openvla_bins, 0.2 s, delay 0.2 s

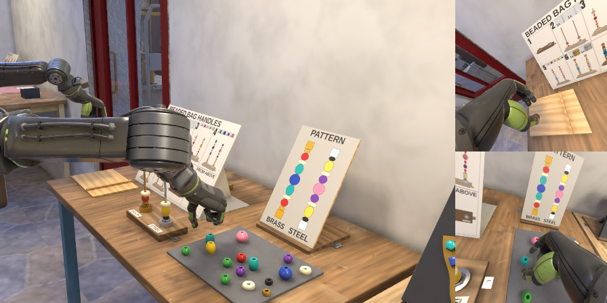R -54 175 1102, -12 84 54, 95 -6 30, 23, tips 15 20 125, 15 73 125, 7 44 74, -10 40 66, -21 39 59. L -444 -76 1475, -1 96 28, -60 22 -77, 25, tips 15 -27 125, 23 -67 125, 6 -66 126, -10 -40 66, -21 -39 60. Base. Camera 547, 2 -96 -27

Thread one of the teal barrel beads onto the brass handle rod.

128 131 129 129 127 128 63 128 128 128 128 128 128 128 128 128 128 128 128 128 128 128 128 128 128 128 128 128 66 128 128 128 128 128 128 128 128 128 128 128 128 128 128 128 128 128 128
